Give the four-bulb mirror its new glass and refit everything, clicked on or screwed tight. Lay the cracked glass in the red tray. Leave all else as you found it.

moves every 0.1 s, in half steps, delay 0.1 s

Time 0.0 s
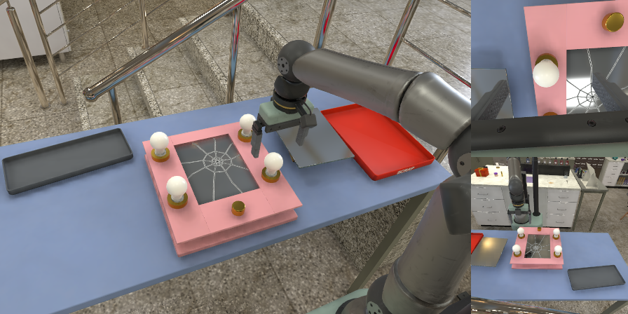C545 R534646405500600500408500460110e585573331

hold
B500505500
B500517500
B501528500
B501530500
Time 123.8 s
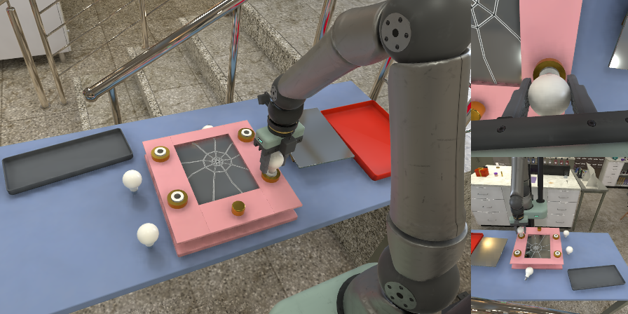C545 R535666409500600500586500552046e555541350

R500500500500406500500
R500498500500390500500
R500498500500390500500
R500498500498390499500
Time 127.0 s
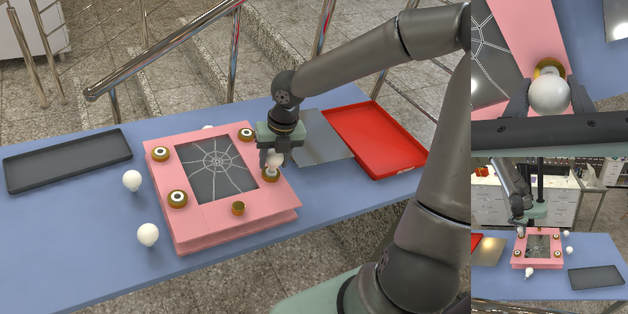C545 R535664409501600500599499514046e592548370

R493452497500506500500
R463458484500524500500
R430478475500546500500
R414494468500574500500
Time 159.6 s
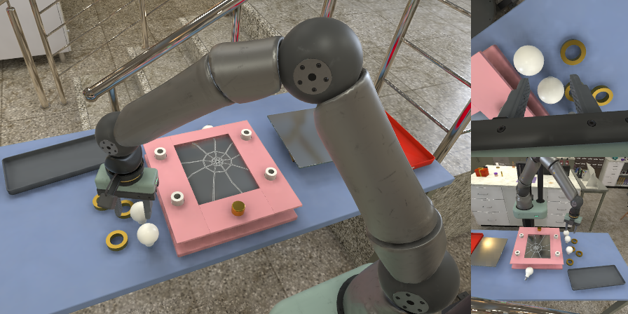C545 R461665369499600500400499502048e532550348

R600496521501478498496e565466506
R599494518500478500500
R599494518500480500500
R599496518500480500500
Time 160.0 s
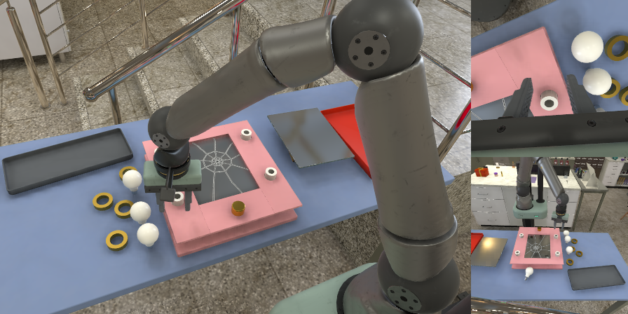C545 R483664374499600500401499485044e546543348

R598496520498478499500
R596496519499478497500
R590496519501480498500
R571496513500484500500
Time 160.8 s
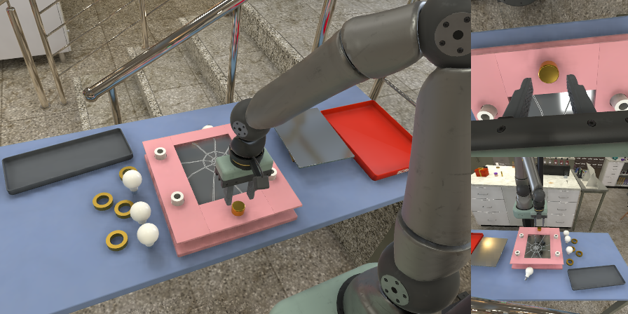C545 R513662380500600500407500462044e562537343

R500522500
R501542498
R501548498
R500540500
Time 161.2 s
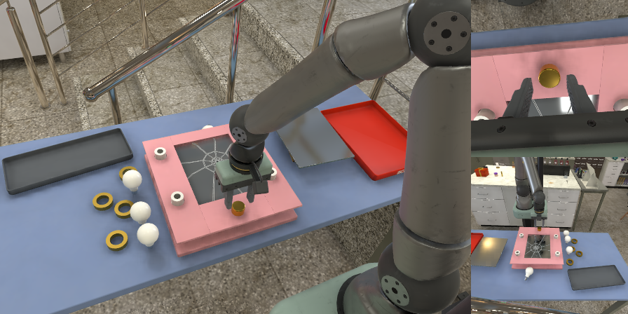C545 R513668379500600500407500462044e558539347

R500524500
R500508500
hold
R500498500500500500460
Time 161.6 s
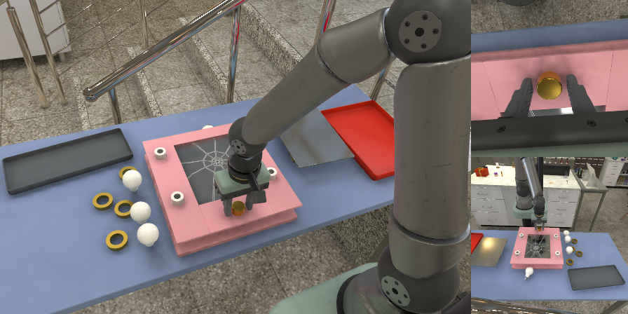C545 R513673379500600500407500462044e556540350

R500500500500500500460
R500500500500500500469
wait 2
R500496500
R500490500
R500482500
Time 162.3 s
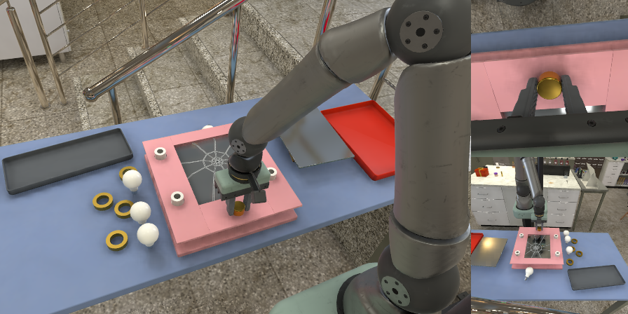C545 R513673379500600500407500462031e557540349

R500474500
R500474500
hold
hold
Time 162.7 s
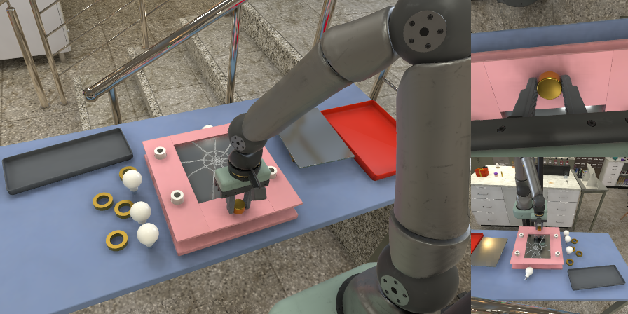C545 R513671380500600499407500462031e557540349

hold
hold
hold
R484482491500502500500
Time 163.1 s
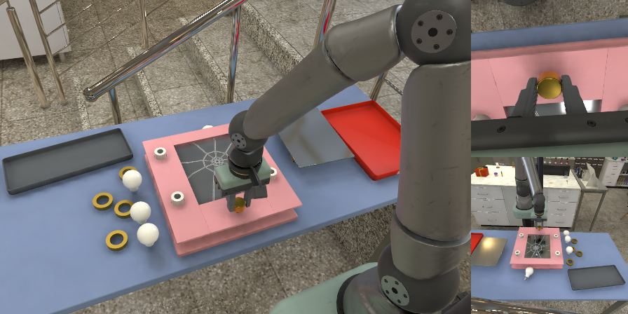C545 R513669379500600500407500462031e558539347

R462466482500504500500
R434472467500508500500
R411492458500510500500
R401502451500512500500
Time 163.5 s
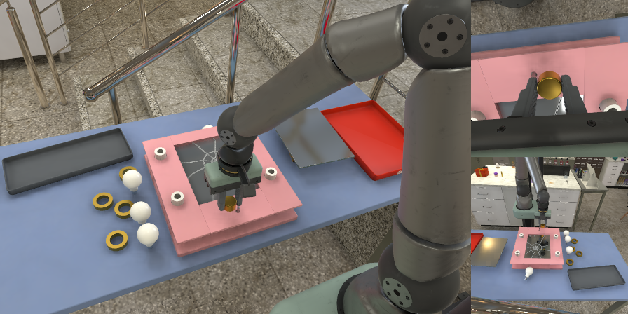C545 R505664375500600500406500466031e557538344

R402500449500514500500
R402500449499514502500
R401502451499512502500
R401502451500512500500
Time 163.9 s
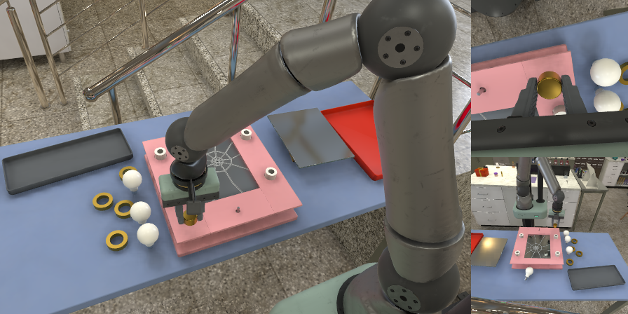C545 R483664365501600500403501475031e545543345

R401502451500514500500
R405516453499514502500
R416532458499510502500
R448552474500506500500
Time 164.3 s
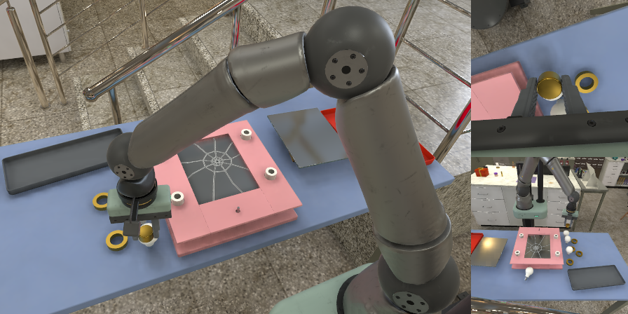C545 R459667353501600500401501486031e527552343

R479566489
R496570498
R500568500
R502562501e474530515
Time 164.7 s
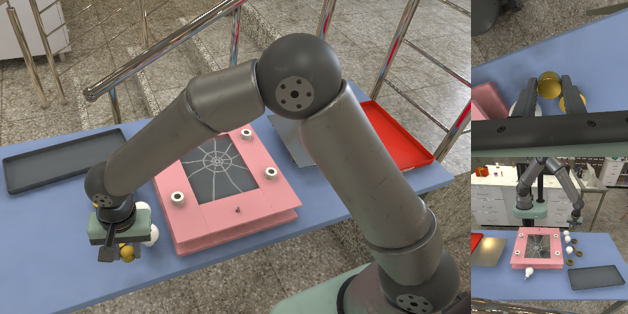C545 R454679350501600500401501488031e519558344

R502552501
R500528500
R500508500499500502512
hold
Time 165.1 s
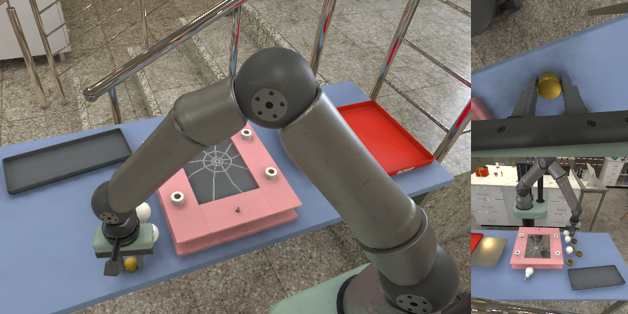C545 R455690350500600500401500488032e515563346

hold
hold
hold
hold
R500474500
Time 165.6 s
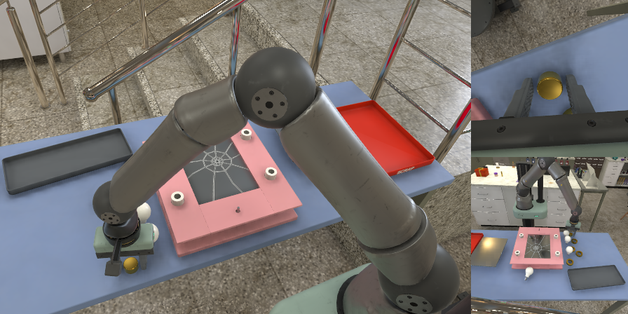C545 R455690350500600499401500488043e515563346

R500448500
R500436500
R500436500
R506430507
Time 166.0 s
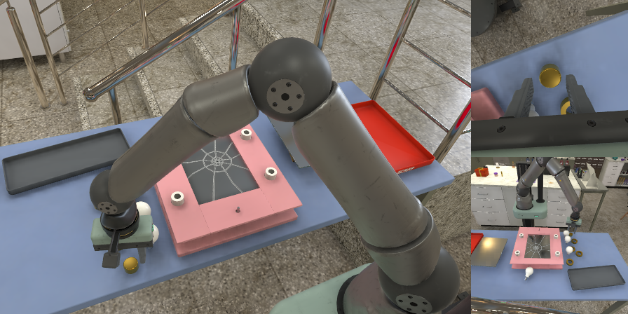C545 R455679350500600499401500488043e521557345

R519428517501500498509
R542448540501498498500
R564472560500494500509
R578488572500492500500
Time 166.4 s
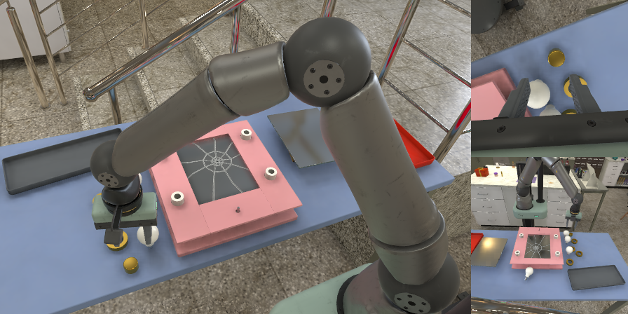C545 R461666356500600500401500486061e532550345

R580494573500492500509
R578498572500492500500
R580500573500492500510
R580500573500492500500
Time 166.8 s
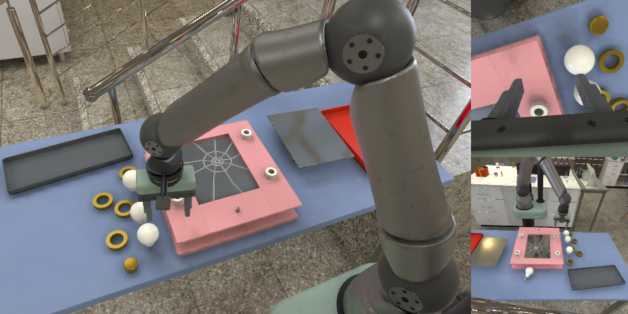C545 R476665371500600500402500481070e540546349

R578498572501492498509
R578500572501492498500
R578500572500492500505
R579498575500492500500
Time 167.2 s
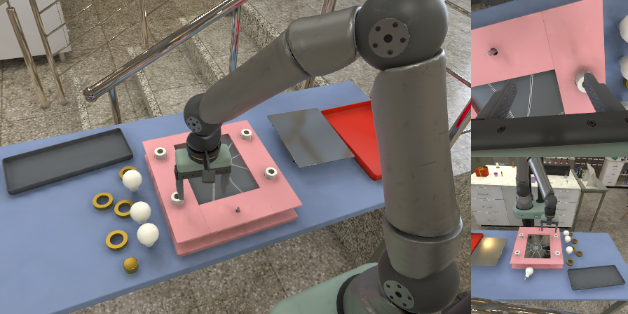C545 R496665388500600500403500474094e552543354

R578498572500492500500
R578500572501492498500
R578500572501492498500e538504529
R578498572500492500500
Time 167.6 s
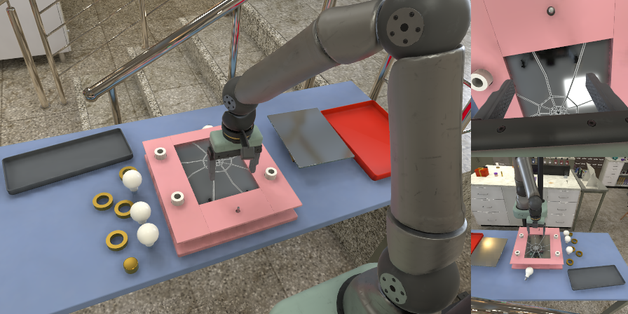C545 R513665405500600500405500468094e560543359

R575498569500492500500
R558500553500494500500
R539500536500496500500
R520500519
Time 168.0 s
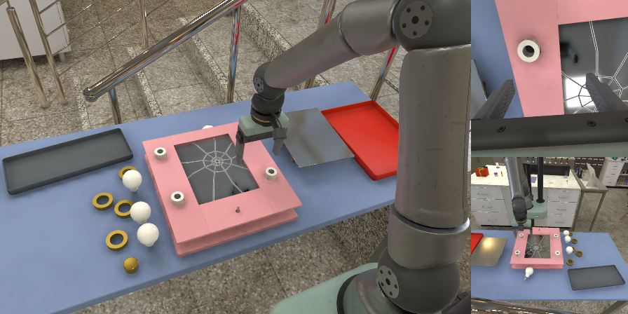C545 R527665417500600499407500463094e565544363

R506500507
R500500500
hold
R500502500
R500516500501500498500
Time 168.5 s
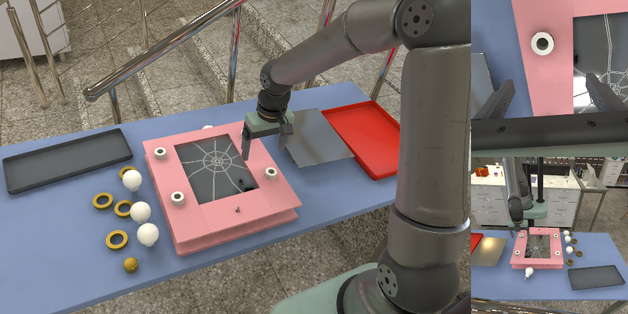C545 R529664419500600500407500463094e566545364

R500532500
R500538500
R500534500
R500532500
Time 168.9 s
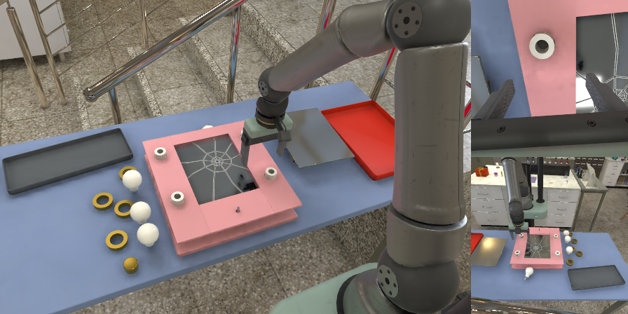C545 R529671419501600500407501463094e564547368

R500528500
R500516500
R500504500
hold
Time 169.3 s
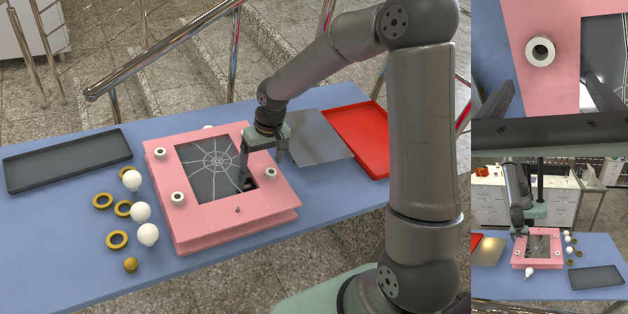C545 R529676419501600500407500463094e563549370

R500500500500500500460
R500500500500500500460
R500500500500500500460
R500500500500500500490
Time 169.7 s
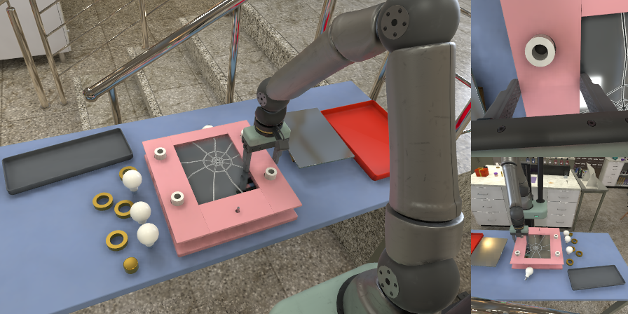C545 R529676419500600500407500463077e563549370

R500498500500500500490
R500484500500500500490
R500470500
R500462500
R500460500
